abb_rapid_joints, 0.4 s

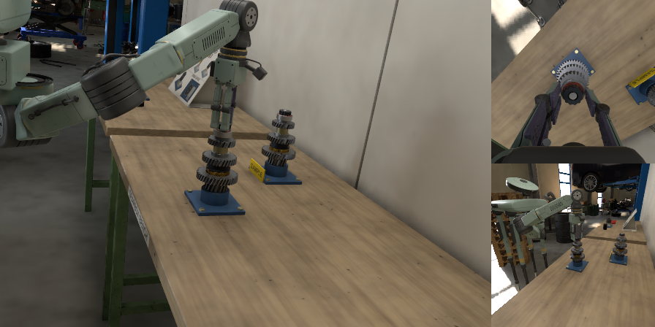R joints 56 112 -65 90 -65 113 76, 689 -51 220, 0 0 -100, 53 85 0, 43. Torso joints 602. Base. Camera 458 -1205 496, 24 92 -30, 97 -21 14
MoveAbsJ [56.4,112.3,-64.7,90.3,-65.3,113.1,76.0], vmax, fine, tool0;
g_MoveTo 43.4;
Set_torso [601.8];
Set_base [0.0,0.0,0.0];

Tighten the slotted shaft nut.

MoveAbsJ [56.3,112.5,-64.8,90.2,-65.2,113.1,22.3], vmax, fine, tool0;
Set_base [-0.2,0.0,0.0];
